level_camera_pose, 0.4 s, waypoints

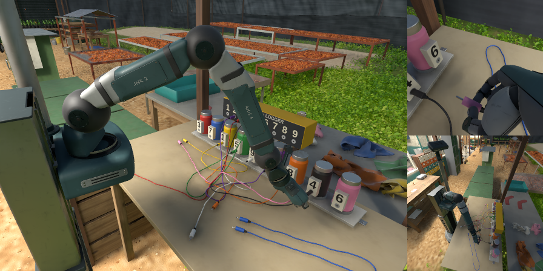R 312 583 657, 21 80 56, 60 35 -72, 0, tips 18 35 105, 18 58 107, 5 40 64. Base. Camera 1540, 0 46 89, 100 0 0
R578646414521580556560535428000t500500500i500500500m500500500 B500500500

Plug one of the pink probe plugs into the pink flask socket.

R608655410523580556555537425000t503516492i504484490
